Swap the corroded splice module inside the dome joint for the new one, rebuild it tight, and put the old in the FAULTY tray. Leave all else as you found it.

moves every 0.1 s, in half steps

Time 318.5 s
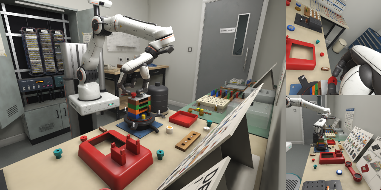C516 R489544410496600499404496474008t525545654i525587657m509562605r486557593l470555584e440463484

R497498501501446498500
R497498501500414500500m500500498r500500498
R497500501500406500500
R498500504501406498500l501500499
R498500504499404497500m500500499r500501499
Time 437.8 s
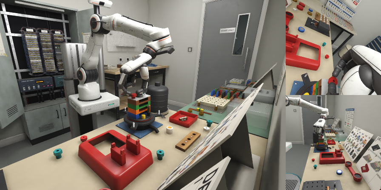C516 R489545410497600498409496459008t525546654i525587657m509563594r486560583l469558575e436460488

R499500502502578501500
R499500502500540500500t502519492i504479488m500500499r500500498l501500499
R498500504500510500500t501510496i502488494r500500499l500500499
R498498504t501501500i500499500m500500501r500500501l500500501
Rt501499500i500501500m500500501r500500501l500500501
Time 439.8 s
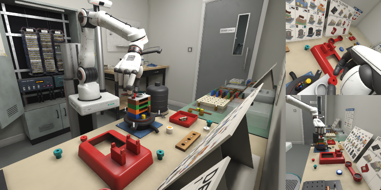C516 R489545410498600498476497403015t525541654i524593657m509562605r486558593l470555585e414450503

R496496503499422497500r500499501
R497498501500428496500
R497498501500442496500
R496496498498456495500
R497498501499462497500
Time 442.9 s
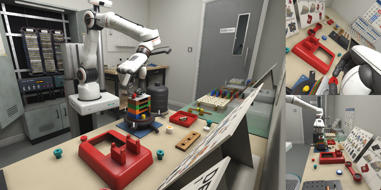C516 R490545410497600497436496423008t522546654i525587657m509564589r485561579l469559572e426454496

R495498504500544500500
R495498504500584500500
R495500504500598500500
R497500505500598500500t508526486i506473483
R499500506500570500500
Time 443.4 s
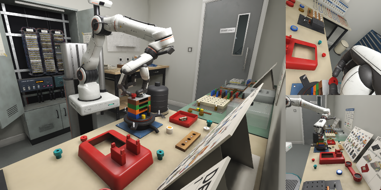C516 R489545409496600499402496478009t519546654i525587657m509564589r485561579l469559572e441464483

R498500508500532500500
hold
hold
Rt508518492i503482490
Rt502504498i501495498
Rt500499500i500501500
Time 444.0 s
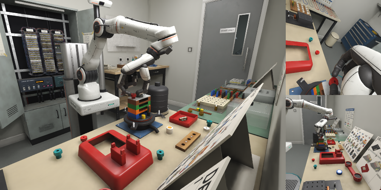C516 R489545409496600499401496491008t519546654i527586657m509564589r485561579l469559572e443466480

Rt499498500i499502500
Rt498497500i499503500
Rt499496500i499503500
Rt501495500i499506499m500499504r500499502l500499502
Rt504497500i499506499m500499508r501495505l501496504
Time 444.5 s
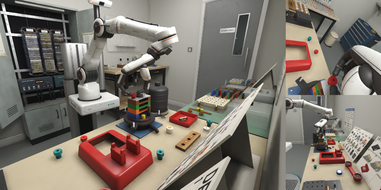C516 R489545410496600499400496492015t519541654i525591657m509564590r485561580l469559572e443466480

Ri499504500m500499508r500497508l500499506
Rt503500501i499500500m500500509r500499505l501499504
R497492501t502500501m500499508r500500504l501499508
R497472501m500499507r500500503
R492456498501498498500t501497500i500502500r500500503
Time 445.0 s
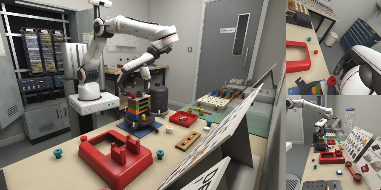C516 R489543410496600499400496492017t523540655i524594657m509562604r486557588l469555583e443466481

R475452487501492498500r500500503
R452460472500486500500r500500503
R422478455500476500500r500500503
R403504445500468500500r500500503
R399530443500462500500
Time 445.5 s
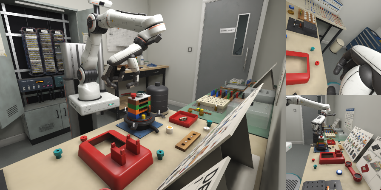C516 R474536401497600500403497475021t524537655i524596657m509562605r486557593l470555584e431459484

R406550447499460502500r500500501
R416566454497458501500
R421578457498456499500
R429586464498456499500
R436592467497460501500
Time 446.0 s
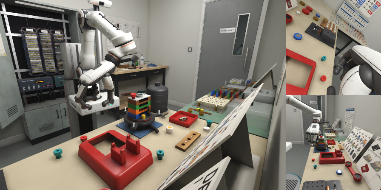C516 R452555388497600500421497438021t524537655i524596657m509562605r486557594l470555584e418453489

R445590472496466500500
R453586474496472498500
R463570480496482498500
R471552486497488501500
R485526494497494501500
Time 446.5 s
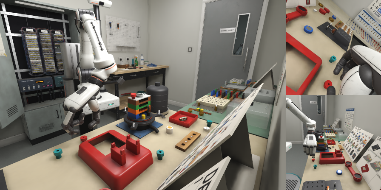C516 R440575381497600498437497422021t524537655i524596657m509562605r486557594l470555584e416454486

hold
hold
hold
R499500502
hold
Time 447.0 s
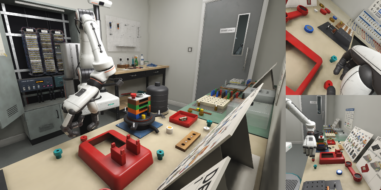C516 R440576381497600497438496422021t524537655i524596657m509562605r486557594l470555584e416454486

R499510502
R496524503500502500500
R496530503
R498528504t500501500i500498500
R499516502t501505500i501495500
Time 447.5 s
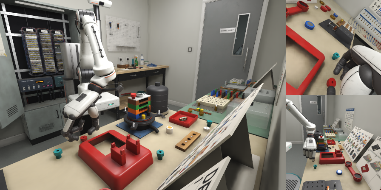C516 R439582381497600498437496422021t524537655i524596657m509562605r486557594l470555584e418455483

hold
Ri500495500
R499500502t500502500i500495500
Ri500495500
Rt500502500i501494500
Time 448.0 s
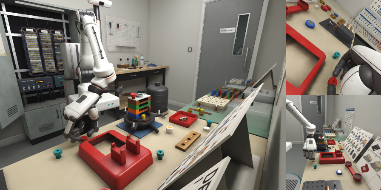C516 R439583381497600497437496422011t525542655i525588657m509562605r486557594l470555584e418455482

Rt500503500i501494500
Rt500504500i501494500
Rt500501499i500498499
Rt500503498i500497497m500500498r500500497l501500498
Rm500500496r500500496l501501497
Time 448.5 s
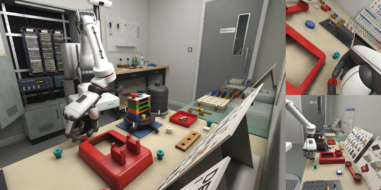C516 R439583381497600497437496422009t525543655i525584657m509562605r486557593l470555584e418455482

R497498501t500506498i501495498m500500495r500500496l501501497
Ri501494498m500500495r500501496l500501497
hold
R499492502t501507498i501493497m500500496r500501496l500501497
R499488502
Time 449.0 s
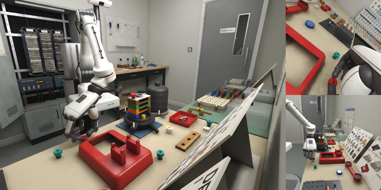C516 R439582381497600497437496422009t524543655i525584657m509562598r486558587l470557579e418455483

R500482500t501509497i501492497m500500496r500501496l500501497
R500478500
R499482502t501510496i502491496m500501496r499501497l500501497
Ri502490495r499501497l500501497
hold
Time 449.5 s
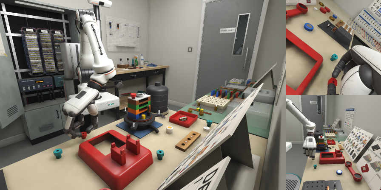C516 R439579381497600497437496422009t525543655i525584658m509563592r486559582l469559575e417454484

Rt501511496m500501498r500502497
hold
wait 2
R500500500
hold
Rm500500499l500501499
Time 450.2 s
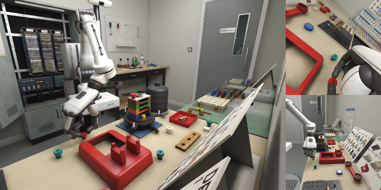C516 R440579381497600497437496422009t525544655i525584658m509564590r486561580l468560573e417455484

hold
R499498502
R501492503
R506476501498492499500
R513462500498482499500
R526450503501470498500
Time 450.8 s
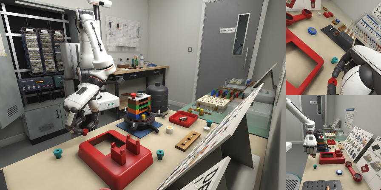C516 R442573381498600497445496417009t525544655i525584658m509564589r486561580l468560572e415453487

R539446503501458498500
R547440505499444497500
R550442509499438497500
R544448510499442497500
R538460509502448496500
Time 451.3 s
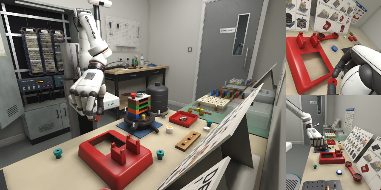C516 R455559383500600496493496400009t525544655i525584658m509564589r486561580l468560572e408450499

R534464509502450496500
R529468509500456496500
R525472509500460496500
R523476508500462496500
R525478509502464496500
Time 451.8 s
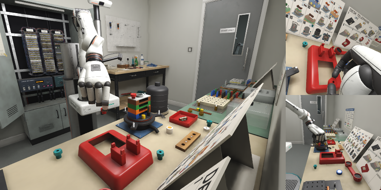C516 R462552385502600497532496405009t525544655i525584658m509564589r486561580l468560572e405449503

R525478509502464496500
R526476512502462496500
R524478511502460496500
R526478512502460496500
R528478515502456496500
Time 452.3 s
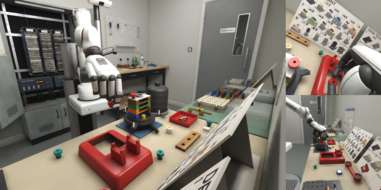C516 R470546388503600498564497423009t525544655i525584658m509564589r486561580l468560572e405449502

R533474518502448496500
R537470520503442495500
R543468526505434496500
R550466534505424496500
R551466539506420497500
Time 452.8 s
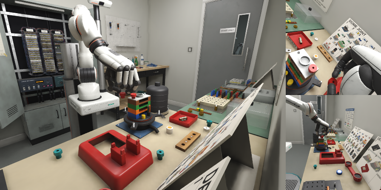C516 R481538396504600501597497474009t525544655i525584658m509564589r486561580l468560572e408451493

R551468544506420497500
R552474551505420498500
R551478557505422498500
R552482564507422499500
R547488569506426501500
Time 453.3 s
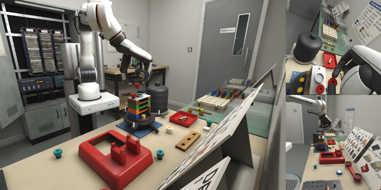C516 R495532410501600505589497546009t525544655i525584658m509564589r486561580l468560572e418457479

R544500574506432501500
R536510572506444501500
R524524556506458501500
R514534537505474503500
R505528521504486502500
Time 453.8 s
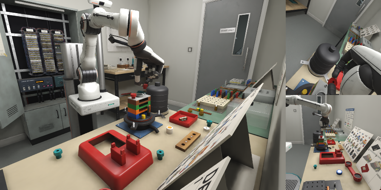C516 R503537424497600507563497578009t525544655i525584658m509564589r486561580l468560572e427461475

R500512509
R496500503
hold
hold
R497506501
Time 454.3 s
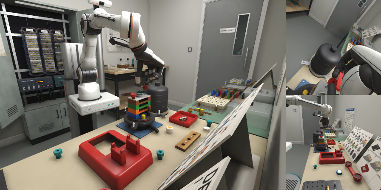C516 R503538425497600507562496578009t525544655i525584658m509564589r486561580l468560572e428462474

R497514501
R499516502
R499512502
R499510502
R497510501
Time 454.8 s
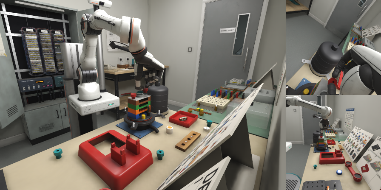C516 R503542425497600507562496578009t525544655i525584658m509564589r486561580l468560572e428462474

R497506501
hold
hold
hold
R497502501
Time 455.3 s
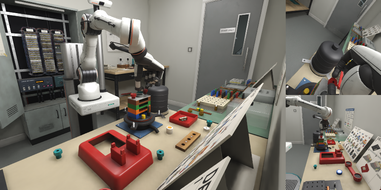C516 R503543425497600507562496578009t525544655i525584658m509564589r486561580l468560572e428462474

R497504501t503516493i503485492m500500501l501499501
R497504501t503521490i504481489
R497502501500506500500i504480489l501500500
R497502501500540500500t502522490m500500499
R496502503500578500500
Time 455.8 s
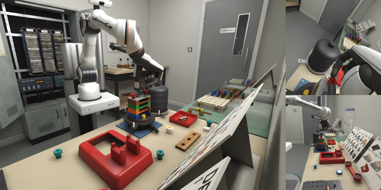C516 R503543424498600508577496564008t525544655i530583657m509564590r486561580l469560573e426460476

R496502503500594500500i499480489
R496504503500594500500
R496504503497590501500
R497504501496576500500
R497504501496562498500
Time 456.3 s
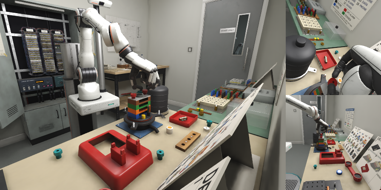C516 R503543424504600507599497490009t525543655i525584658m509564589r486561580l469560573e411450497

R497504501498558499500
R497504501497558501500
R496504503497548501500
R496504503497540501500
R496506503497538501500
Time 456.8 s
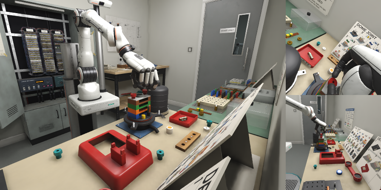C516 R503543424507600505586497450009t525544656i525584658m509564589r486561580l469560573e404448508

R496506503497536501500
R496506503499536502500
R496506503499536502500
R496506503500536500500
R496506503500536500500
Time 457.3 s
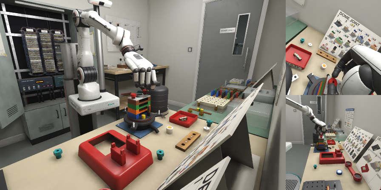C516 R503543424508600502562496422009t525544655i525584658m509564589r486561580l469560573e401448512

R496506503499538502500
R496506503499538502500
R496506503499538502500
R496506503501538503500
R496506503501540503500
